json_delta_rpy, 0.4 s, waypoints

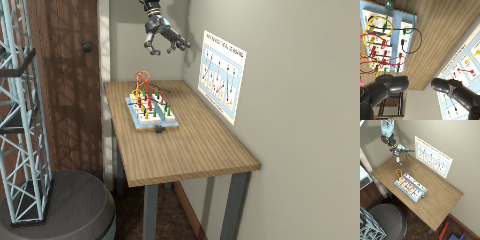R 550 62 252, 23 -41 -88, 95 31 10, 35, tips 0 -30 158, 30 125 157, 0 28 160, -30 124 158. Camera 266 -1342 616, 24 86 -44, 97 -23 8

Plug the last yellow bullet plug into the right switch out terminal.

{"arm": {"position": {"x": 2.3, "y": 10.0, "z": 12.0}, "rotation": {"roll": -1.8, "pitch": 5.1, "yaw": -3.8}, "thumb": {"thumb_x": 0.0, "thumb_y": 0.2, "thumb_z": 0.0}, "index": {"index_x": 0.0, "index_y": -0.6, "index_z": 0.5}, "ring": {"ring_x": 0.0, "ring_y": 1.1, "ring_z": -1.1}}}
